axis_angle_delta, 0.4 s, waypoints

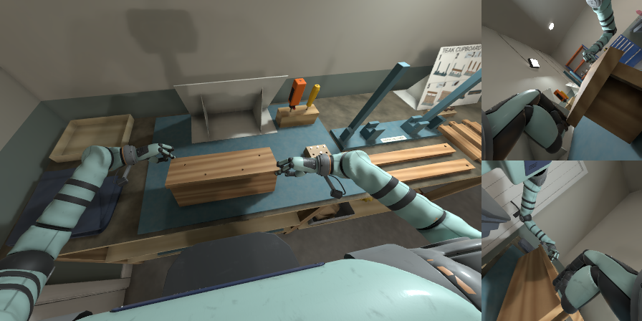R 329 -181 148, 20 61 -76, 24 73 64, 0, tips 18 37 67, 15 41 105, 5 37 62. L 470 160 119, 14 -63 -76, -16 75 -64, 0, tips 18 -37 68, 15 -39 104, 5 -36 63. Base. Head -10 52. Camera 102 -14 595, 55 -11 -83, -17 -98 1

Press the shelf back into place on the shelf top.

right position: 0.3 -0.1 -0.1; gripper: 0.0; thumb: 0.0 0.0 0.0; index: 0.0 0.0 0.0; middle: 0.0 0.0 0.0
left position: -0.4 -0.2 0.1; thumb: 0.0 0.0 0.0; index: 0.0 -0.2 0.1; middle: 0.0 0.0 0.0
base: 0.0 0.0 0.0
head: 0.2 -0.1
